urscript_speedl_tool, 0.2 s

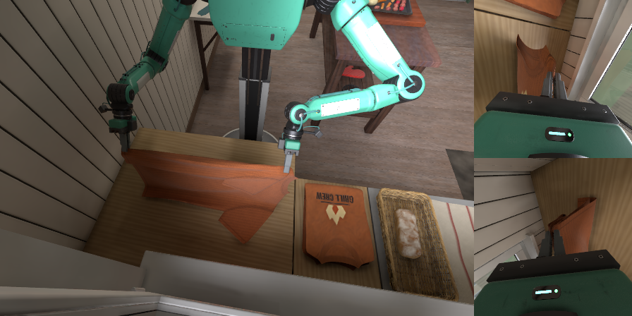R -448 761 500, -9 78 -62, 12 63 77, 5. L 175 762 404, -10 77 -62, -12 -63 -76, 4. Base. Camera 1871, -1 86 51, 100 1 0

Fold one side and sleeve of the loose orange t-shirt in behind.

speedl(in_tool([0.000, 0.060, 0.004, 0.02, 0.01, -0.01]), a=5) # right
rq_move(247) # right
speedl(in_tool([-0.002, -0.061, 0.007, -0.02, 0.00, 0.00]), a=5) # left
rq_move(247) # left
set_base([0.000, 0.000, 0.00])
